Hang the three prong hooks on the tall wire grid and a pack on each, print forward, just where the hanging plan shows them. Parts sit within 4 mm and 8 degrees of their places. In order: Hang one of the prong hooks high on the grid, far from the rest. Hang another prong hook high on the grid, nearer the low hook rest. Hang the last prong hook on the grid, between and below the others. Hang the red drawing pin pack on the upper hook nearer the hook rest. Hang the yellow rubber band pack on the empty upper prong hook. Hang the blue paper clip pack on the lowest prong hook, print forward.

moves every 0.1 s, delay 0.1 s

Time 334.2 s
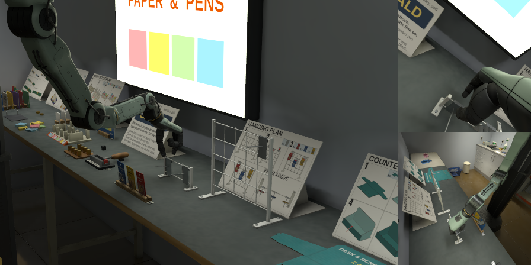C515 R472674829500600500582500557016t519531649i520581650m508552589r487549580e407613734

Rt500502500i500498500
R501503499t500506500i500494500
R502508499t500506500i500493500
R502511499t500506500i501493500
R501513500t500505500i501493500
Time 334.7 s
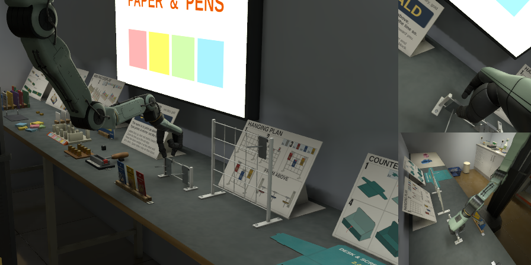C515 R472676829500600500582500557009t519536649i521576651m507552589r487549580e407613733

R501512500t500505500i501493500
R500510500501499499500t500505500i501493500
R500505500t500506500i501493500
R500502499500500500500t500503500i500497500
Rt500504498i500494498r500500499
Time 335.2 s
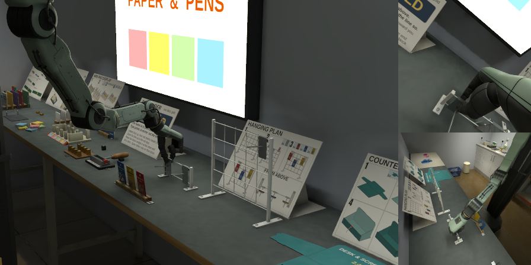C515 R473682829501600501582499558000t519543649i522568651m507552589r487549580e407613733

R500501500t501508497i502490496m501500497r500500497
Rt501510497i502489496m501500496r500500496
Rm500500496r500500496
Rt501509497m500500496r500500497
Rm500500496r500500497
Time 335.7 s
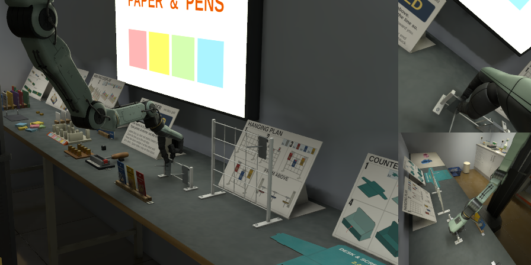C515 R473682829501600501582499557000t520544649i522566651m508553586r487549576e407613734

R500495500m500500496r500500497
R500487500m500500496r500501497
R498477499m500500496r500501497
R497469497
R498461494m500501497r500501497
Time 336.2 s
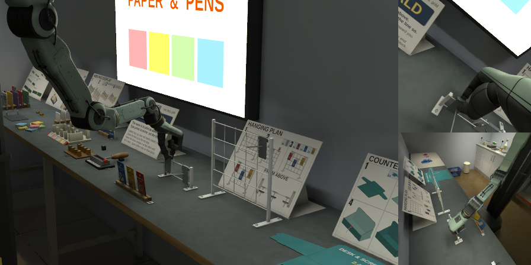C515 R472676829501600501582499557000t519544649i522566651m508553579r487549571e407614733

R499455491
R504455483
R511460475r500501499
R516463469
R518465467
